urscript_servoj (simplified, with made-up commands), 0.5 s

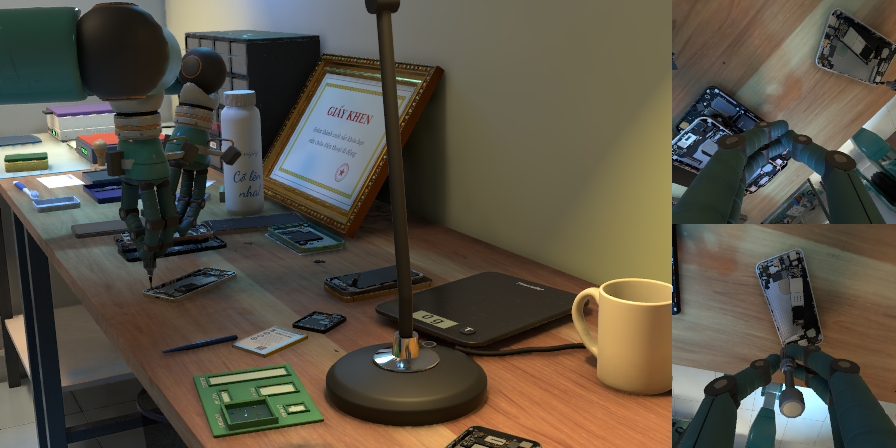R joints 108 52 -79 107 89 -83 154, 469 -79 66, 0 -1 -100, 27 -96 1, 4, tips 0 -11 145, 12 10 146, -12 11 146. L joints 100 38 -64 66 -84 96 -89, 552 70 52, -28 -13 -95, -70 -65 29, 0, tips 0 5 145, 12 -3 147, -12 -5 146. Torso joints 383. Base. Camera 172 -1256 391, 43 87 -25, 90 -45 -2
right: servoj([1.8899, 0.9124, -1.3826, 1.8759, 1.5565, -1.4517, 2.6829])
right: rq_move(247)
right: set_thumb([0.000, -0.011, 0.145])
right: set_index([0.012, 0.010, 0.146])
right: set_middle([-0.012, 0.011, 0.146])
left: servoj([1.7513, 0.6671, -1.1200, 1.1551, -1.4618, 1.6746, -1.5450])
left: rq_move(255)
left: set_thumb([0.000, 0.005, 0.145])
left: set_index([0.012, -0.003, 0.147])
left: set_middle([-0.012, -0.005, 0.146])
set_torso([0.383])
set_base([0.000, 0.000, 0.0000])

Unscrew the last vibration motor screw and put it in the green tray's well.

right: servoj([1.8893, 0.9161, -1.3869, 1.8809, 1.5587, -1.4453, 1.7363])
right: rq_move(255)
right: set_thumb([0.000, 0.010, 0.134])
right: set_index([0.012, -0.005, 0.139])
right: set_middle([-0.012, -0.007, 0.138])
left: servoj([1.7528, 0.6671, -1.1197, 1.1542, -1.4616, 1.6756, -1.5451])
left: set_thumb([0.000, 0.003, 0.144])
left: set_index([0.012, -0.001, 0.146])
left: set_middle([-0.012, -0.004, 0.145])
